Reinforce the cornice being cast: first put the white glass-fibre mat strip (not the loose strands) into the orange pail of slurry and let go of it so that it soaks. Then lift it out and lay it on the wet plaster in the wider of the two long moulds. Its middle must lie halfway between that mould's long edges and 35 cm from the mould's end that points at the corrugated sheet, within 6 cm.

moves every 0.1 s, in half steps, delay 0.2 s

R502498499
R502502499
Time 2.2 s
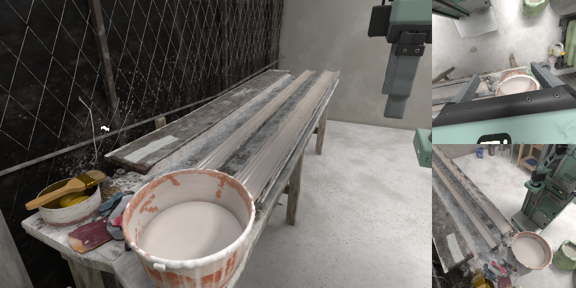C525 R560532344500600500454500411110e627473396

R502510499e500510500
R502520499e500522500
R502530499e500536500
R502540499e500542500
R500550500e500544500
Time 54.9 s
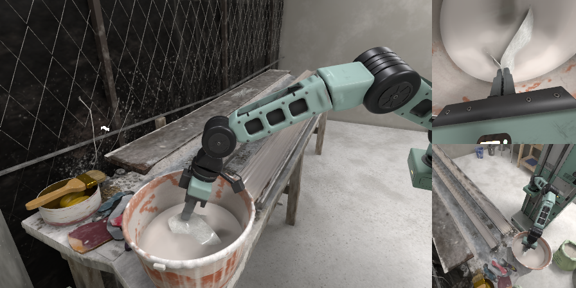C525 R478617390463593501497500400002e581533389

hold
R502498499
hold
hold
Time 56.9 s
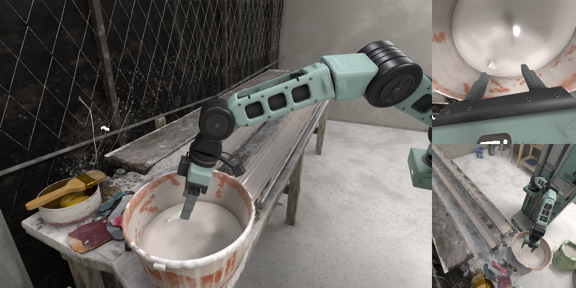C525 R479605387466594500505502400072e582531390

R503498489511460498504
R502498492509462499500
R504498491512462500504
R504496491512460500500
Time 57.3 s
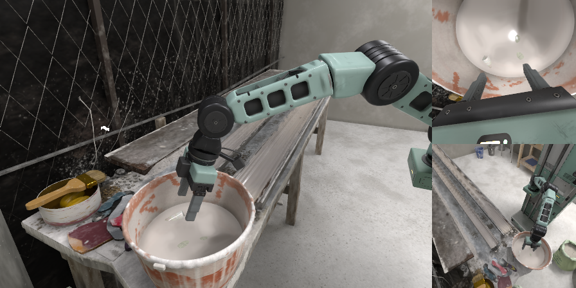C525 R479604385467595498532509406080e582530392

R503496489511462498504
R502496492509462499500
R504498491511462498504
R505496492511462498500
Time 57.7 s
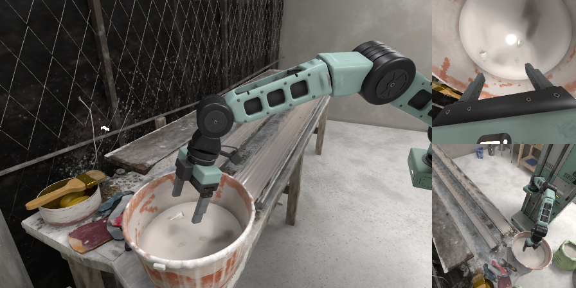C525 R479604383469595496557516419088e581530394

R504498491511460498504
R502496492509462499500e496508500
R504498491509462499504
R504498491511462498500
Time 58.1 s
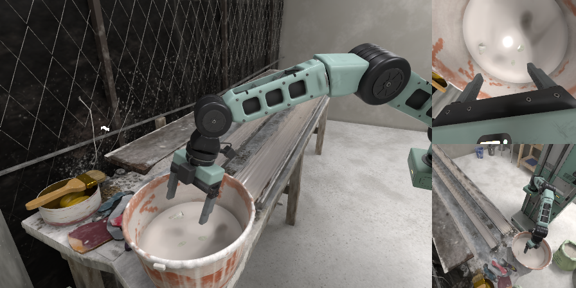C525 R480604382471596495578520440096e580531396

R502496492511462498504
R504496491511460498500
R504498491511460498504
R504498491509462499500
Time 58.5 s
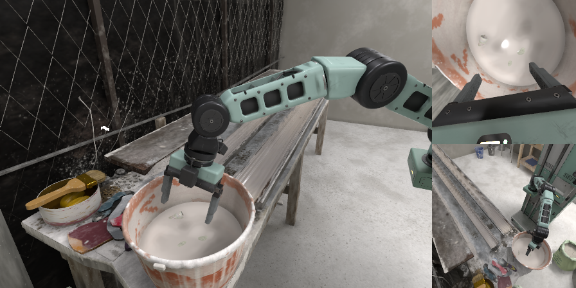C525 R480604380474596494591523465104e579533396

R502498492509466499500
R504496495507474500500
R502498496504484500500
R502496499503492501500
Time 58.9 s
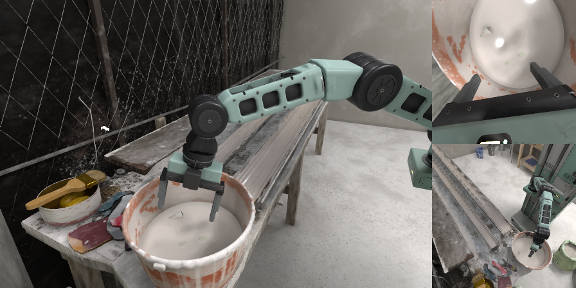C525 R480604378476597494597523492108e578535397

R502498499
hold
hold
hold
